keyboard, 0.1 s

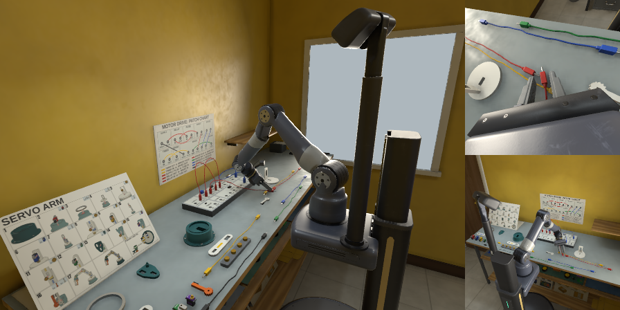R 186 577 1359, 72 69 10, 14 0 -99, 30. Base. Camera 606, -1 27 96, 100 3 0

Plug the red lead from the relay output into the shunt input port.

> d2 f3
